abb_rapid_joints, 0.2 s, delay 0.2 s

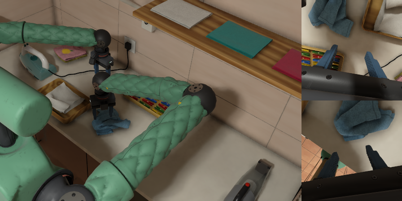R joints 102 8 -112 106 -84 68 38, 618 182 132, 0 0 -100, 83 -57 0, 65. L joints 94 57 -95 107 91 -88 50, 758 320 222, 0 0 -100, 0 100 0, 65. Torso joints 786. Base. Camera -229 -648 1340, 61 41 -68, 62 -78 8
T_ROB_R: MoveAbsJ [101.9,8.2,-112.0,105.8,-83.9,67.6,38.5], vmax, fine, tool0;
T_ROB_R: g_MoveTo 64.7;
T_ROB_L: MoveAbsJ [93.9,56.9,-94.7,107.2,91.1,-87.6,50.1], vmax, fine, tool0;
T_ROB_L: g_MoveTo 65.3;
Set_torso [785.9];
Set_base [0.0,0.0,0.0];

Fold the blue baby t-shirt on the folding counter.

T_ROB_R: MoveAbsJ [101.0,8.2,-112.8,105.6,-85.0,67.0,38.6], vmax, fine, tool0;
T_ROB_R: g_MoveTo 57.7;
Set_base [0.2,0.0,0.0];
